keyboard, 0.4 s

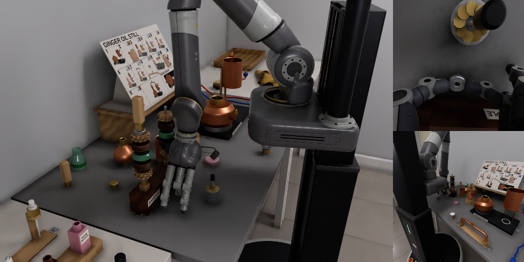R -43 675 944, -7 99 -7, -26 -9 -96, 25, tips 0 -27 158, 30 97 175, 0 21 160, -30 102 173. Base. Camera 1477, 0 44 90, 100 0 0

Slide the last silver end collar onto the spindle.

> a4 r52 s25 e3 x15 thumb 0 1 0 ring 0 -5 2
